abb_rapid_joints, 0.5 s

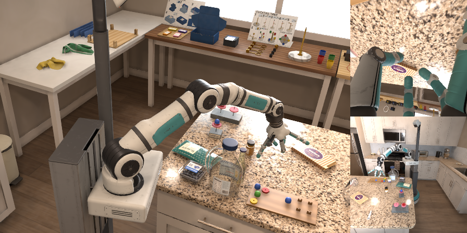R joints -40 55 61 -4 41 -59, 673 502 191, 32 21 -92, -23 96 14, 41, tips 0 -28 146, 113 -37 129, 17 23 146, -17 23 146, -112 -37 129. Torso joints 845. Base. Camera 370 -980 1204, -11 84 -52, 99 16 4
MoveAbsJ [-40.0,55.1,60.9,-3.6,41.4,-59.4], vmax, fine, tool0;
g_MoveTo 41.2;
Set_thumb [0.0,-28.4,146.0];
Set_index [112.8,-36.6,129.0];
Set_middle [16.8,23.2,146.4];
Set_ring [-17.0,23.2,146.4];
Set_little [-112.2,-36.7,129.5];
Set_torso [844.5];
Set_base [0.0,0.0,0.0];

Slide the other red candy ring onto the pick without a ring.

MoveAbsJ [-37.0,58.6,60.0,-1.5,49.2,-95.3], vmax, fine, tool0;
Set_thumb [0.0,-28.5,146.0];
Set_index [112.9,-36.6,128.9];
Set_middle [16.0,22.6,146.4];
Set_ring [-17.2,22.7,146.5];
Set_little [-111.7,-36.4,129.9];
Set_base [-0.2,0.1,0.0];
